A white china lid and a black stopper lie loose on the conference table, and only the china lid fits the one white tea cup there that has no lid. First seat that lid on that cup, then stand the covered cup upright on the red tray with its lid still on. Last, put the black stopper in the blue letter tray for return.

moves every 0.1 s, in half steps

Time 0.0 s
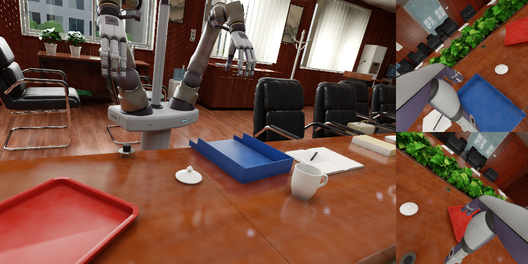C519 R446528441500600501537501407106t516488636i528615637m505616638r482616634 L540521508500600500464500593105t517512636i528385637m506384638r482384634

hold
Rm500498500
Rm500480500r501490502
Rm500458495r504459498
Rm500437476r506432479
Rm500443461r505433459
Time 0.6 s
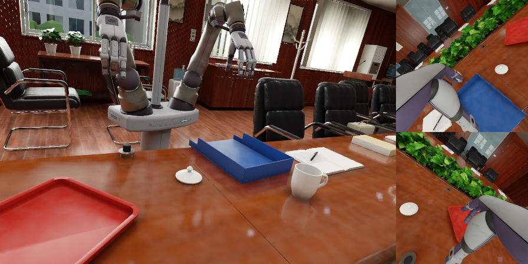C519 R446528441500600501537501407089t516488636i528615637m505571631r486572631 L540521508500600500464500593105t517512636i528385637m505384638r482384634

Rm500466468r503461465
Rr501484475
Rm500497495r500495488
Ri500499500r500497493
R508508500500502497500t500506501i499494501r500499497
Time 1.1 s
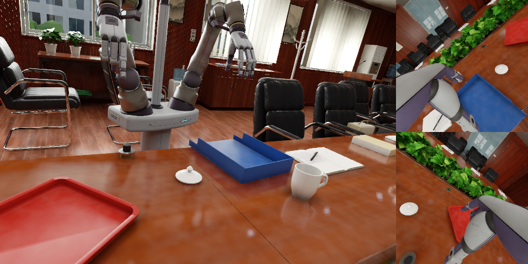C519 R446528441500600501537501407072t517488636i528614637m505537599r489531590 L540521508500600500464500593105t517512636i528385637m506384638r482384634

R521520498503504491500t500511501i499489501
R538538495504506484500t500513501i499487501
R552556495505508477500t500512500i499489500
R562568496507510470500t500511500i499490500
R568576496508512466500t500511500i499490500
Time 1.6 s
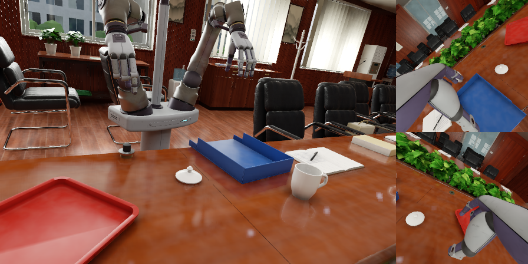C519 R457540440516599504531499405045t517505637i527597639m505537599r489531589 L540521508500600500464500593105t517512636i528385637m505384638r482384634

R571578496508512466500t500512500i499490500
R571578496511510466500t500511500i499490500
R566572495509510467500t500510500i499489500
R558562489507510470500t500502499i500495499m500500499r500500499
R556558491509508470500t501516497i499482496m500498496r500499496
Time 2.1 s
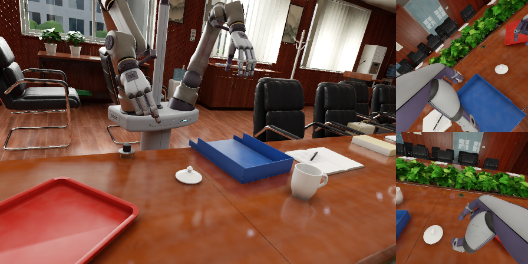C519 R477559439546588510521500402022t517520637i525581638m506537599r489531588 L540521508500600500464500593105t517512636i528385637m506384638r482384634

R556560488511506469500t500501500i500497500m500499500r500499500
R559564488512504464500t500501500i500498500m500500501r500500501
R558564489512504464500t499496501i500506501m500501502
R555562492514504466500
R549562498515502467500
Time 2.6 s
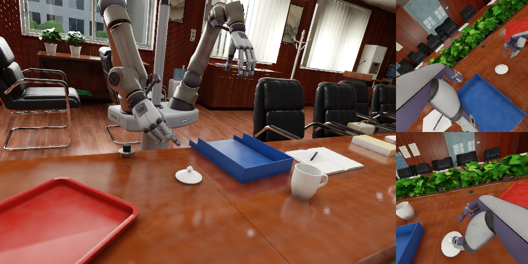C519 R494575437571569516517506402017t517524637i525578638m506536599r489530588 L540521508500600500464500593105t517512636i528385637m506384638r482384634

R542562502514502472500
R530552504510502481500
R520538503506500491500
R509518503503500497500
R504506501
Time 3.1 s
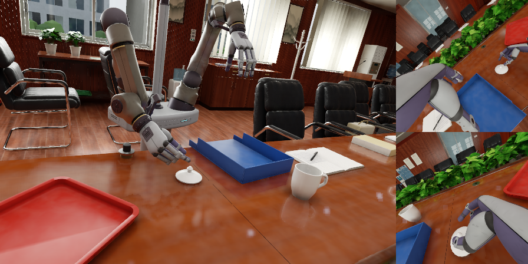C519 R501586438580556521517512402018t516523637i525579638m506536599r489530588 L540521508500600500464500593105t517512636i528385637m506384638r482384634

hold
hold
R504514501t500502500i500498500
R511530503500498500500t501506499i500496499m500500499r500500499
R517542503t500501500i500500501m500501500r500501500
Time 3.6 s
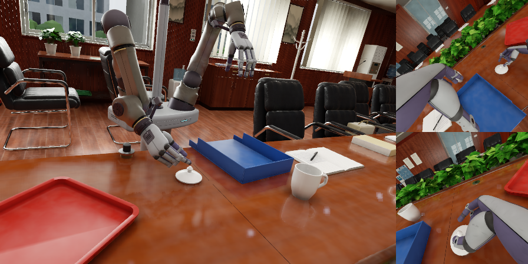C519 R503590438580556521518512402014t517526636i525577637m505536598r489530588 L540521508500600500464500593105t517512636i528385637m505384638r482384634

R517546503t500505500i500496500m500500499r500500499
R517542503501500499500t501512498i499488498m500498495r500499495
R514532503t500498500i500501500m500500501r500500501
R507518501
Rm500501503
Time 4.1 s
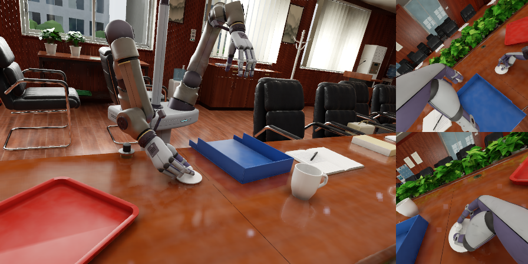C519 R507599439581555522518512402011t517528636i525575638m506536598r489531587 L540521508500600500464500593105t517512636i528385637m506384638r482384634

Rr500500501
hold
Rt500503500i500498500
Rt500505500i500496500
Ri500495500
Rt500503500i500496500
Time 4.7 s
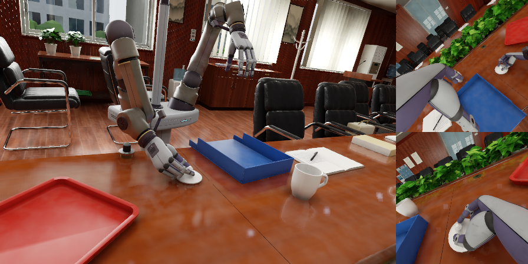C519 R506599439580555522518512402008t517530636i524573638m506536599r489531588 L540521508500600500464500593105t517512636i528385637m505384638r482384634

Rt500503500i500496500
R500500500500498500500i500496500
Rt500503500i500495500
Rt500503500i500495500
Rt500503500i500495500
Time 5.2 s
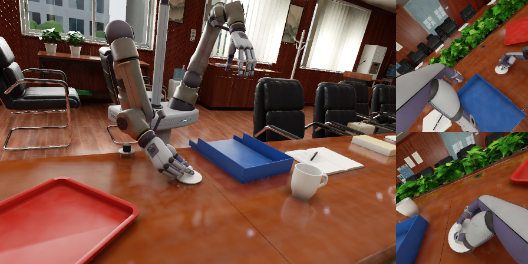C519 R506599439580555523519512403002t517533637i524567638m506536599r489531588 L540521508500600500464500593105t517512636i528385637m505384638r482384634

Rt500499500i500499500
Rt500505499i500494498m500499498r500500498
Rt500510497i499489496m500498495r500498495
R500498500t501514496i499486494m500498495
R506484500m500498495r500499495
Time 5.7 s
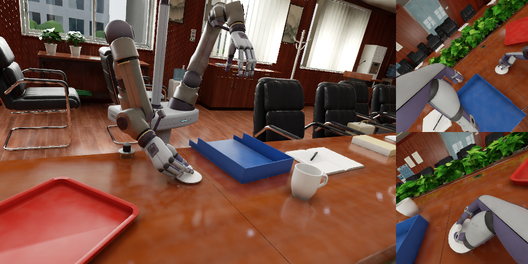C519 R506598439580555523519513403000t517534636i524563637m506534594r489529584 L540521508500600500464500593105t517512636i528385637m506384638r482384634

R511466500t501514496i499486495m500498495r500499495
R518442498500498500500t502508498i500493498m500498495r500499495
R520426497t502507498i499495498m500498495r500499495
R524420498t502509498i499492497m500499495r500499495
R527418498500498500500t502511497i499490496m500499495r500499495
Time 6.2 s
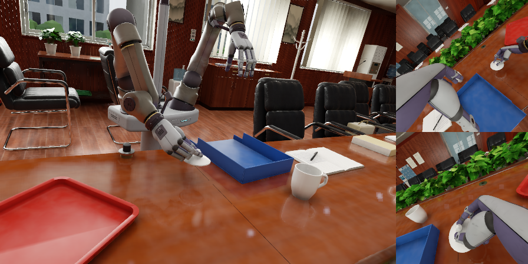C519 R512581438580555524520513403000t516534636i524564637m505532587r489528576 L540521508500600500464500593105t517512636i528385637m506384638r482384634

R538420498t503513496i499488495m500499495r500500495
R551426496500496500500t503515496i499486495m500499495r500500496
R572448495500492500500t504516495i499485494m500500496r500501497
R589468492500490500500t504517494i499484493m500500497
R599486493500490500500t504518495i499482493m500501497r500500499
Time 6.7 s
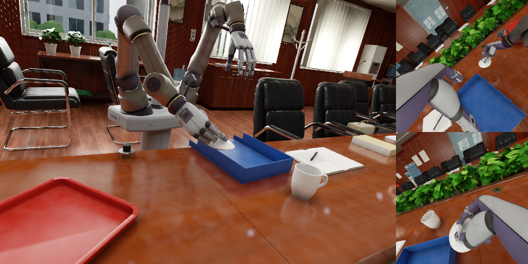C519 R530567437578556529526513404000t516535636i524564637m505531580r489528571 L540521508500600500464500593105t517512636i528385637m505384638r482384634

R600494491499490499500
R606500491499492499500
R603500491500496500500
R606500491
R603500491500502497500
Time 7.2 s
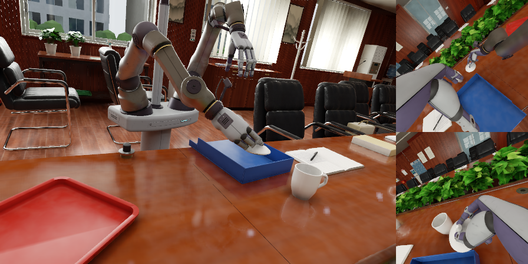C519 R558566435576556533531513406000t516535636i524564638m506532579r489528570 L540521508500600500464500593105t517512636i528385637m506384638r482384634

R606500494500506497500
R606498494500512500500
R603498494500518500500
R600498494499522499500
R576498496500522500500
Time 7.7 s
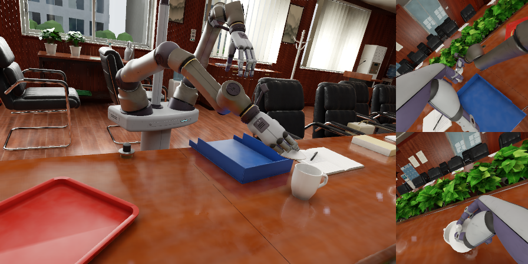C519 R585566434580556522518512403000t516535636i524564638m505532579r489528570 L540521508500600500464500593105t517512636i528385637m505384638r482384634

R549500495500520500500
R532498495500518500500
R531500500499516499500
R530500501499518499500t505519494
R531502502499524499500
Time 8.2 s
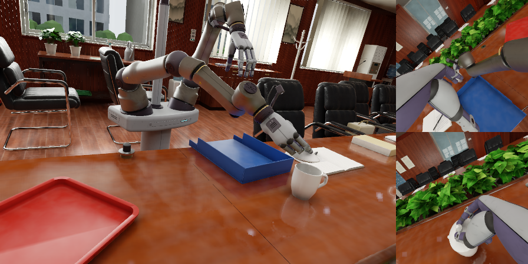C519 R594567433582556509502513401000t516535636i524564638m506532579r489528570 L540521508500600500464500593105t517512636i528385637m505384638r482384634

R533506504499526499500
R524514501500518497500
R514518500501510499500
R504512499500504500500
hold
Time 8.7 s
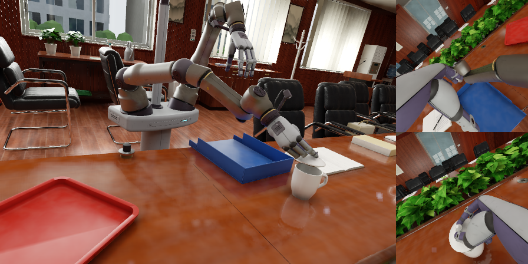C519 R599570434583555499490513401000t516535636i524564638m506532579r489528570 L540521508500600500464500593105t517512636i528385637m505384638r482384634

hold
hold
R500512497504502499500
R501524496506504497500
R500526497506504497500
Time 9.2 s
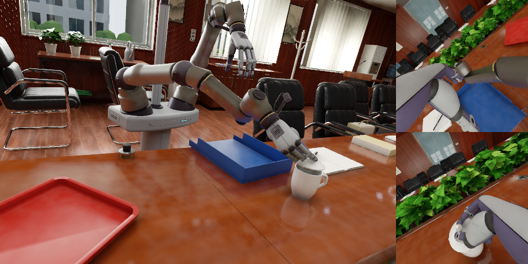C519 R599573433584554499489515402000t516535636i524564638m505532579r489528570 L540521508500600500464500593105t517512636i528385637m506384638r482384634

R499522496504502499500
R500520497504500499500
R500516500
R500506500
hold
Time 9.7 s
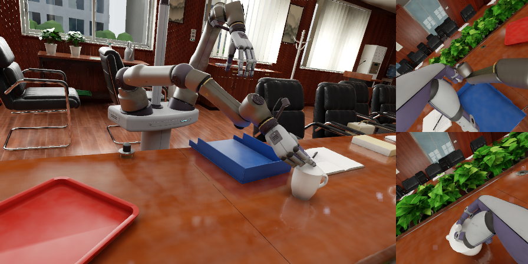C519 R599576432585553500488518402000t517535637i524564638m506532579r489528570 L540521508500600500464500593105t517512636i528385637m506384638r482384634

hold
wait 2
Rt502510498i499491497
R499502499t499500500i500501500
Rt500499500
Rt500499500i500501500
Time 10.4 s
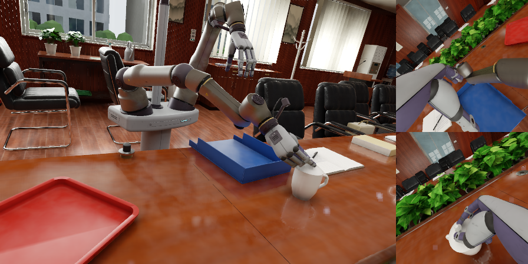C519 R599576432584554500488518402000t517533637i524565638m506532579r489528570 L540521508500600500464500593105t517512636i528385637m506384638r482384634

Rt500498500i500502500
Rt500498500i500503500
Rt500491500i501511500m500501508r500500507
Rt500485500i502518500m500502513r500501510
Rt500483499i502522499m500502513r500502511
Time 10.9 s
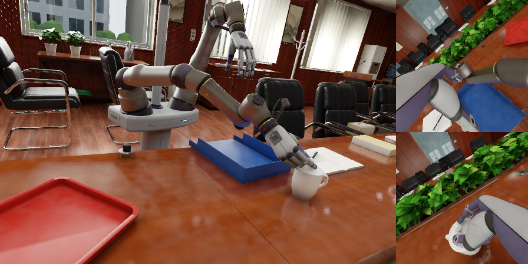C519 R599577432584554500488518402014t517524637i525577638m505533586r489528576 L540521508500600500464500593105t517512636i528385637m505384638r482384634

Rt500484500i502517500m500503510r500502510
Rt500484500i502514500m500502507r500502508
Rt500483500i502514501m500502505
Rt500484500i502516500
Rt500484499i502515500
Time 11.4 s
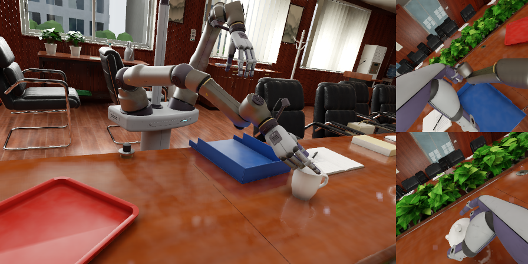C519 R599577432584554500488518402056t517497637i527604638m506536598r489531588 L540521508500600500464500593105t517512636i528385637m506384638r482384634

Ri501510499
hold
hold
hold
hold
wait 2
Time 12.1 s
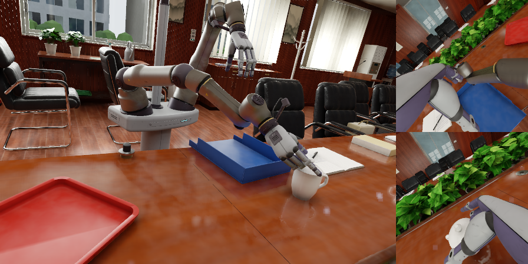C519 R599576432584554500488518402072t517487635i528614637m506536598r489531588 L540521508500600500464500593105t517512636i528385637m505384638r482384634

R497500500
R494494500501498501500
R490484499501494501500
R484484496503490500500
R476500490503482500500
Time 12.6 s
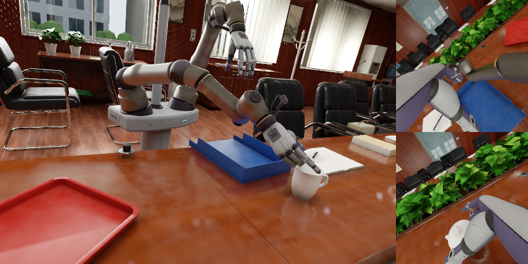C519 R596574432584554505494519402072t517487635i528614637m506536598r489531588 L540521508500600500464500593105t517512636i528385637m506384638r482384634

R476510488501478496500
R479514485500478494500
R481512485497484494500
R484510488496488493500
R489510492496490493500
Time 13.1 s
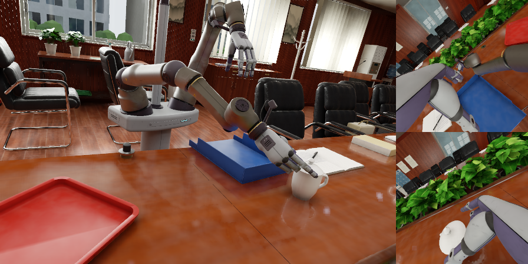C519 R591577429585550518511518402072t517487635i528614637m505536598r489531588 L540521508500600500464500593105t517512636i528385637m505384638r482384634

R489510495494492492500
R486510495491492489500
R480514495490490487500
R475520498488490486500
R470522499487492485500
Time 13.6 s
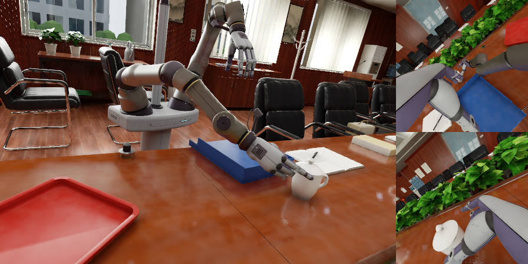C519 R586581428588541522521508403072t517487635i528614637m505536598r489531588 L540521508500600500464500593105t517512636i528385637m505384638r482384634

R475518506488494486500
R479516505491496492500
R487510504496498496500
hold
hold
R501500501500500500500
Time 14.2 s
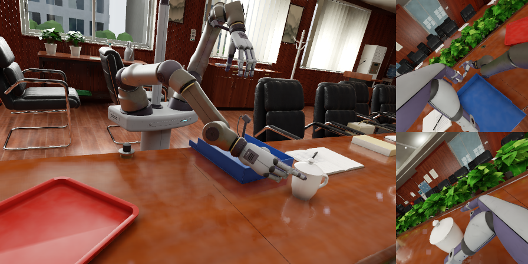C519 R582583429590537522524501403072t517487635i528614637m506536598r489531588 L540521508500600500464500593105t517512636i528385637m506384638r482384634

hold
hold
hold
Rm500502505r500500502
Rm500512516r500506514
Ri500501500m500539534r498531538
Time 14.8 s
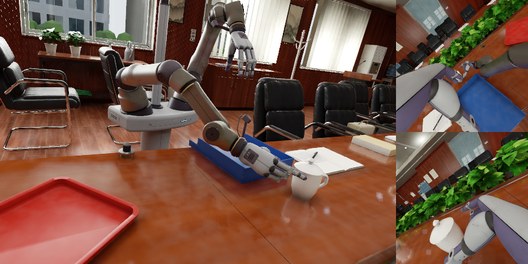C519 R582583429590537522524501403075t517487635i528614637m506544610r489534598 L540521508500600500464500593105t517512636i528385637m506384638r482384634

Rm500569534r495565544
Rm500562520r494573528
Rr495552507
Rm500515499
Rr499509498
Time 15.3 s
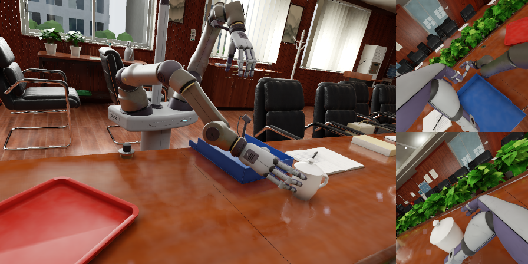C519 R582583429590537522524501403106t517487635i528615637m506614638r483613634 L540521508500600500464500593105t517512636i528385637m505384638r482384634

hold
R507502501t500503501i500497501m500498500r500499500
R520508503
R534516508
R544518509
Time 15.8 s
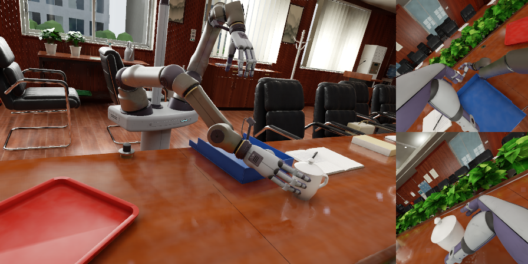C519 R587585430590538522524501403106t517490636i528612638m506613638r483613634 L540521508500600500464500593105t517512636i528385637m506384638r482384634

R548520511
R550522509499502499500
R545520508499504499500
R540518508499504499500
R526510505
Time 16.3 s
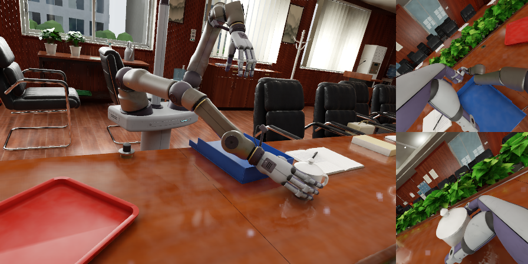C519 R599591432591537521522500402106t517490636i528612638m505613638r483613634 L540521508500600500464500593105t517512636i528385637m506384638r482384634

R513504504
hold
R501500499
hold
hold
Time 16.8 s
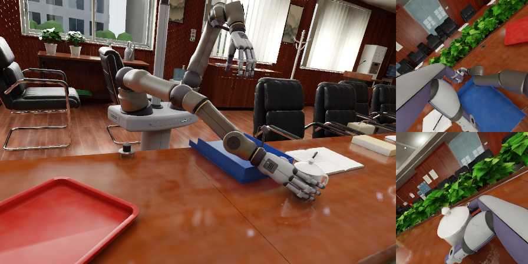C519 R600591433591537520522500402106t517490636i528612638m505613638r483613634 L540521508500600500464500593105t517512636i528385637m506384638r482384634

hold
Rt500507501i500496500m500496500r500495500
hold
Ri500497500m500496500r500495500
Rt499503500i500496500m500495500r500495500
Rr500495500
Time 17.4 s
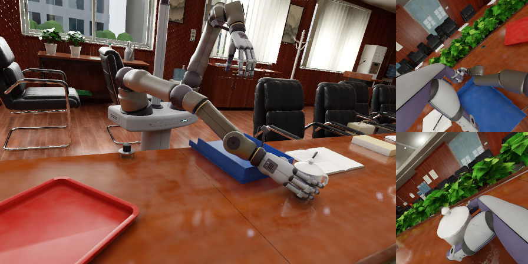C519 R600591433591537520522500402092t516498637i528606639m505607638r483606634 L540521508500600500464500593105t517512636i528385637m506384638r482384634

Rt500502500i500497500m500495500r500495500
Rt500502500i500497500m500495500r500495500
Ri500497500m500495500r500495500
Rt500502500i500497500m500495500r500495500
Ri500497500m500495500r500495500
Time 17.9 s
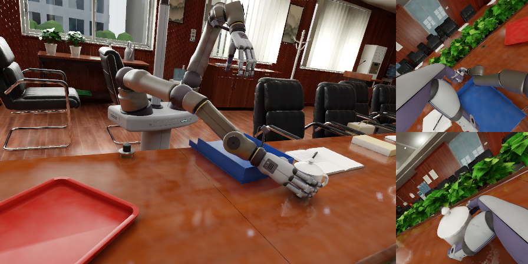C519 R600591433591537520522500402083t517501637i527601638m506599638r484598634 L540521508500600500464500593105t517512636i528385637m506384638r482384634

Rt500502500i500497500m500495500r500495500
Ri500497500m500500499r500495500
Ri500497500m500501500r500495500
Rt500501500i500497500m500501500r500495500
Rt500502499i500497499r500501500
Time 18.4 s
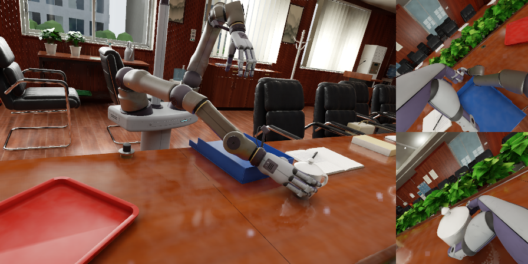C519 R600591432591537520522500402079t517503637i527597638m505599638r485592634 L540521508500600500464500593105t517512636i528385637m506384638r482384634

Rt500497500i500497500
Rt500501500i500499500m500499500r500501500
Rt500513501i500493501m500495500r500498500
Rt501526499i499487500m500492499r500496500
Rt501529498i499484499m500492499r500496500
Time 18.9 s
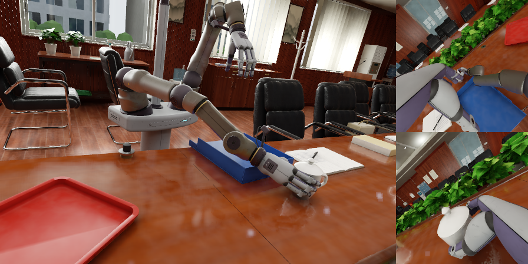C519 R600591433591537520522500402073t516506637i527596638m506595638r484592634 L540521508500600500464500593105t517512636i528385637m506384638r482384634

R500492500t502528497i499481498m500491498r500495500
R500474500
R493452496m500491499
R476436488499498499500t503528497r500495499
R449442478500498500500
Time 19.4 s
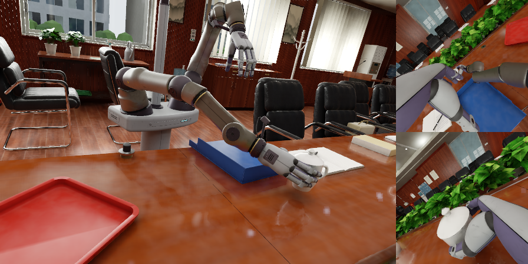C519 R597581431591537521522500403072t516506637i526594638m506594638r485591634 L540521508500600500464500593105t517512636i528385637m506384638r482384634

R420466467500498500500
R405490460
R400500459
R399498460500500500500
R399500460500502500500
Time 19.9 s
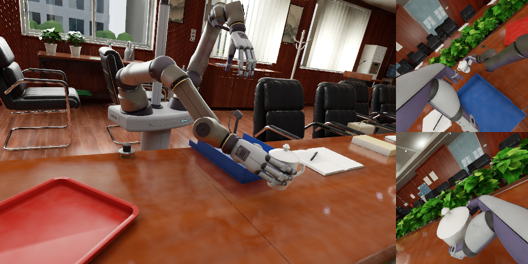C519 R571578420591537520522500402072t516506637i526594638m505594638r485591634 L540521508500600500464500593105t517512636i528385637m505384638r482384634

R398500459500506500500
R402498460501506501500
R398498459501508501500
R398500459500508500500
R403500462500510500500
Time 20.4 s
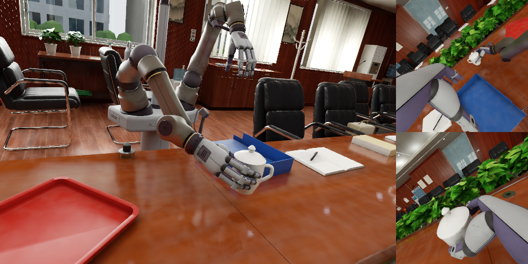C519 R544579409592537514515500401072t516506637i526594638m506594638r485591634 L540521508500600500464500593105t517512636i528385637m505384638r482384634

R402500460500512500500
R399498460500512500500
R400498462500512500500
R400498462500514500500
R402498460500516500500
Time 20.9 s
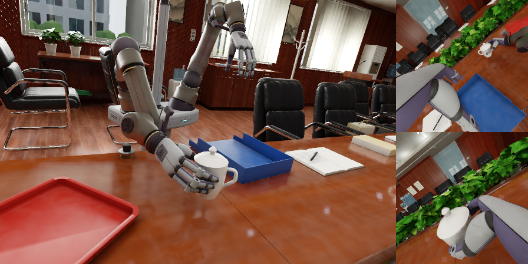C519 R516578398593537502502500400072t516506637i526594638m506594638r485591634 L540521508500600500464500593105t517512636i528385637m505384638r482384634

R402500460500516500500
R400500462500516500500
R402498463500518500500
R402498463500518500500
R403500462500520500500
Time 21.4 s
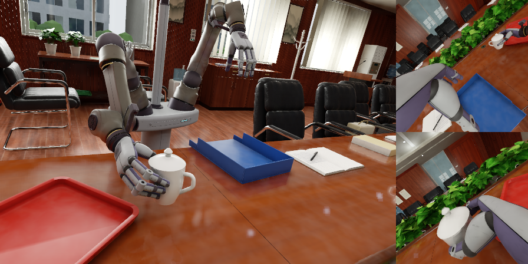C519 R489579387592537487486500401072t516506637i526594638m506594638r485591634 L540521508500600500464500593105t517512636i528385637m506384638r482384634

R399498460500520500500
R400498462500520500500
R399500460500522500500
R402498463500522500500
R402498463500522500500
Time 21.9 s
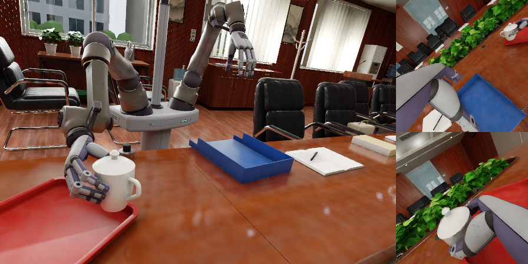C519 R462578376588536469466500406072t516506637i526594638m505594638r485591634 L540521508500600500464500593105t517512636i528385637m506384638r482384634

R409504465500520500500
R422518469501518501500
R442530477500514500500
R473542490
R491544497
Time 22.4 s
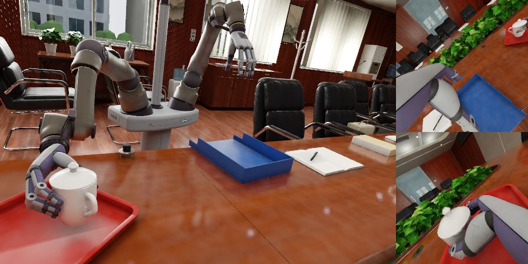C519 R446586369584537459456500410072t516506637i526594638m506594638r485591634 L540521508500600500464500593105t517512636i528385637m505384638r482384634

R500534500
R501518499
R503506500
hold
hold
